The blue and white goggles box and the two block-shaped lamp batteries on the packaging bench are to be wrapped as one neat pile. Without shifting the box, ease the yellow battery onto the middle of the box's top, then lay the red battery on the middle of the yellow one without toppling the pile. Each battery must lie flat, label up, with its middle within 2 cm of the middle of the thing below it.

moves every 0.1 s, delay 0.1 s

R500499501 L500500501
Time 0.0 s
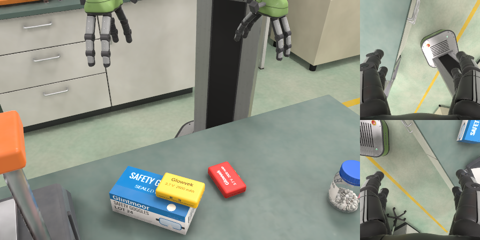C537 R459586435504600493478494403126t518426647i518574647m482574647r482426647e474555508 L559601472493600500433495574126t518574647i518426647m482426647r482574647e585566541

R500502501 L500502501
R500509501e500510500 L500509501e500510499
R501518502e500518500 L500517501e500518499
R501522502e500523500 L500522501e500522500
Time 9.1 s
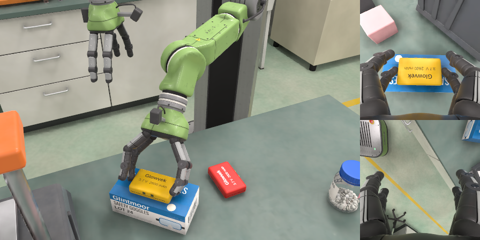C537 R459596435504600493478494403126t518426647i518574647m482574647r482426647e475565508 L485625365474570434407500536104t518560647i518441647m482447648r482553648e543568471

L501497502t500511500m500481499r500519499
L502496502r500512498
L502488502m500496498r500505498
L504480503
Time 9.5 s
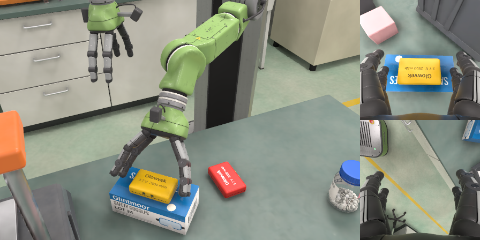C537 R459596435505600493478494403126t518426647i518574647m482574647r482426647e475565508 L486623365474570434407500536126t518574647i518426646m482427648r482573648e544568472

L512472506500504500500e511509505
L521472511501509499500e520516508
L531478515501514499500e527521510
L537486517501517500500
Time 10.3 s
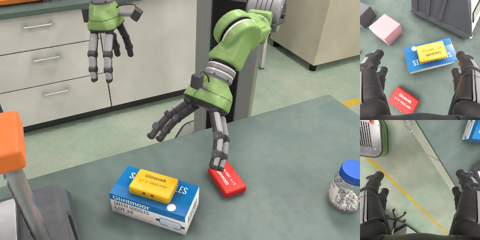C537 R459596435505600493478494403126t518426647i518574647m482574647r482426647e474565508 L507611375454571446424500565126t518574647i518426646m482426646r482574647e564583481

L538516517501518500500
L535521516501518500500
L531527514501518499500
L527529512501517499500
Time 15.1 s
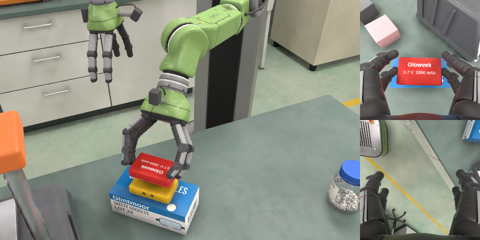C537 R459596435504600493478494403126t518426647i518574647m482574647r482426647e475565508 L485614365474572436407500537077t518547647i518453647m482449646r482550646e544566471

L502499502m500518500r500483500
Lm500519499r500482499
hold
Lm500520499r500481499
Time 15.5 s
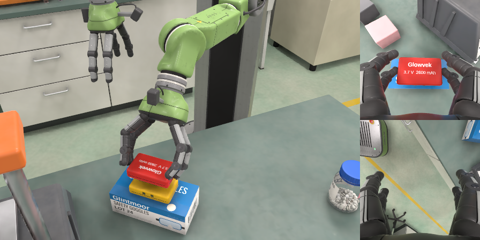C537 R459596435504600493478494403126t518426647i518574647m482574647r482426647e475565508 L485614365474572436407500537078t518547647i518453647m482450646r482550646e543565471

L501502501r500480499
L502507502m500521499
L502510502r500479499
L502510502m500522499r500478499
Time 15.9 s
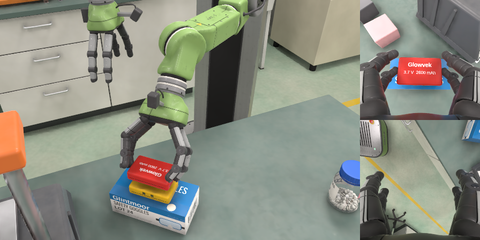C537 R459596435505600493478494403126t518426647i518574647m482574647r482426647e475565508 L485616365475572436407500537078t518547647i518453647m482450646r482550646e543565471

L501507501500499500500
L501506502m500523499r500477499
Lr500476499
L501500502m500524498
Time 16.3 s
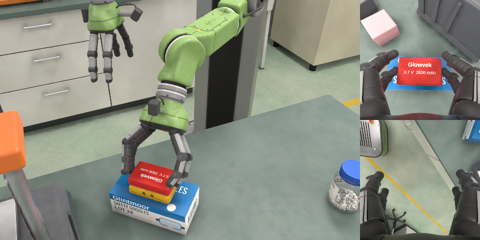C537 R459596435504600493478494403126t518426647i518574647m482574647r482426647e475565508 L486620365475572436407500536078t518547647i518453647m482450646r482550646e543565470

L501499502m500525498r500475498
hold
Lm500526498r500474498
hold
Lm500527498r500473498
L502498503r500472498
Lm500528497
L502498502r500471497
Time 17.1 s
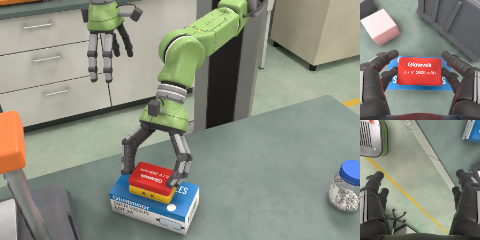C537 R459596435505600493478494403126t518426647i518574647m482574647r482426647e475565508 L486620365475572436407500536078t518547647i518453647m482450646r482550646e543566471

Lm500529497
Lm500530497r500470497
Lt500505500i500495500m500526498r500474498
Lt500510500i500490500m500520500r500480500
Lt500514500i500487500m500514502r500486502
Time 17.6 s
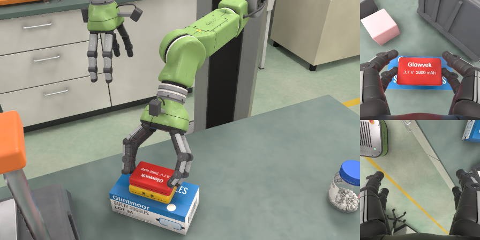C537 R459596435504600493478494403126t518426647i518574647m482574647r482426647e475565508 L486620365475572436407500536082t518549647i518451647m482450646r482550646e543566471

Lt500510500m500512503r500488503
Lm500511503r500490503
Lm500509502r500492502
Lm500507501r500493501
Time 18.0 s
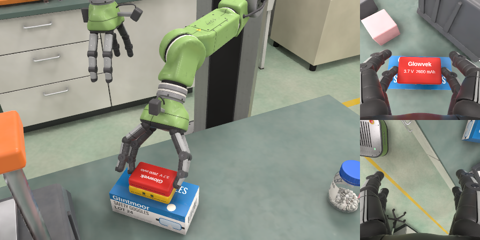C537 R459596435504600493478494403126t518426647i518574647m482574647r482426647e475565508 L486619365475572435407500536105t518561647i518440647m482449649r482551649e543566471

Lm500505500r500495500
Lm500503500r500497500
Lm500501500r500499500
Lm500499499r500501499
Lm500498499r500502499
Lm500496499r500504499
Lm500494499r500506499
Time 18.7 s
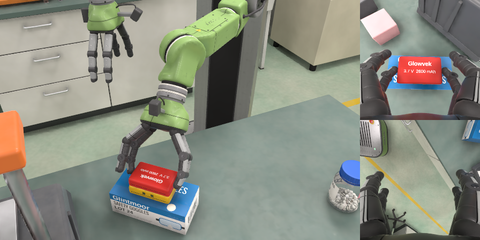C537 R459596435504600493478494403126t518426647i518574647m482574647r482426647e475565508 L486620365475572436407500536105t518561647i518440647m482447648r482553648e543566471

Lm500493499r500507499
hold
hold
Lm500498499r500502499
L501497502
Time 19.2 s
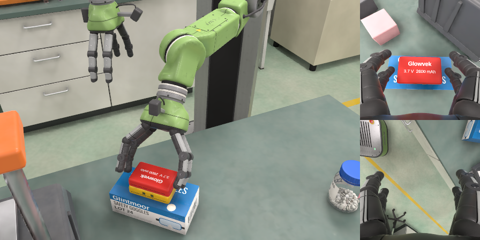C537 R459596435504600493478494403126t518426647i518574647m482574647r482426647e475565508 L486620365475572436407500536105t518561647i518440647m482440647r482560647e543566471

L501488502
L501476502
L503464506500501500500
L507457511500502500500e505504507
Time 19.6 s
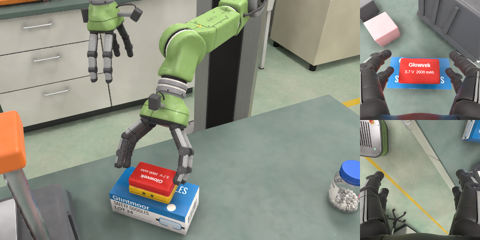C537 R459596435505600493478494403126t518426647i518574647m482574647r482426647e475565508 L486615365475572435407500536105t518561647i518440647m482439646r482561646e543566471

L514459522500502500500e511515514
L519466532500503500500
L521477536500503500500
L518487531
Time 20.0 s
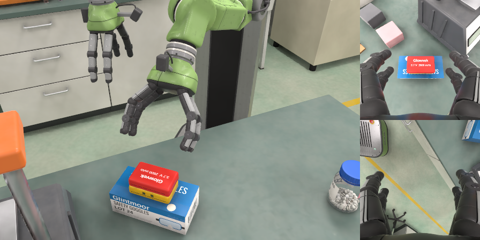C537 R459596435505600493478494403126t518426647i518574647m482574647r482426647e475565508 L491599373473572436408500539105t518561647i518440647m482439646r482561646e548572478

L511494519501501499500
L504498507
hold
hold
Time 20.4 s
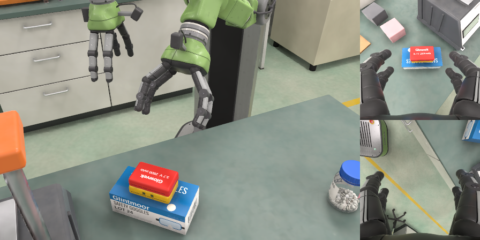C537 R459596436504600493478494403126t518426647i518574647m482574647r482426647e474565508 L495595382472572436409500541105t518561647i518440647m482439646r482561646e552576483

hold
hold
hold
hold
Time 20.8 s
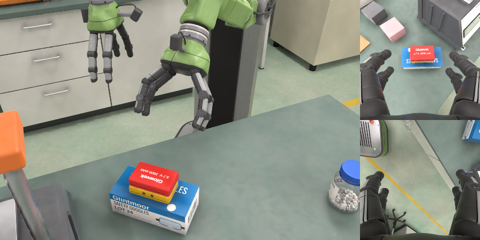C537 R459596435504600493478494403126t518426647i518574647m482574647r482426647e475565508 L495596381472572437409500541105t518561647i518440647m482439646r482561646e552576483

hold
hold
hold
hold
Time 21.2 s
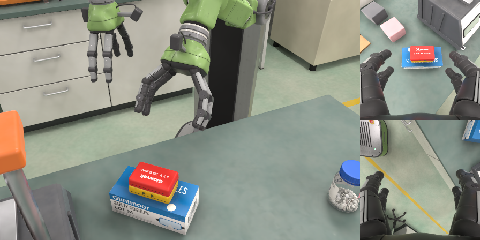C537 R459596435504600493478494403126t518426647i518574647m482574647r482426647e474565508 L495596381472572437409500541105t518561647i518440647m482439646r482561646e552576483

hold
hold
hold
hold
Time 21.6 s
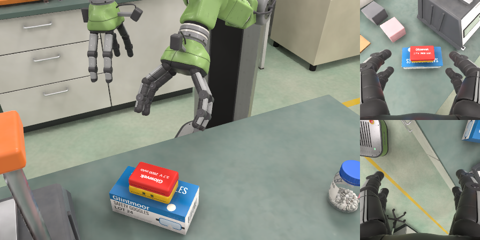C537 R459596435504600493478494403126t518426647i518574647m482574647r482426647e475565508 L495596381472572437409500541105t518561647i518440647m482439646r482561646e552576483

done
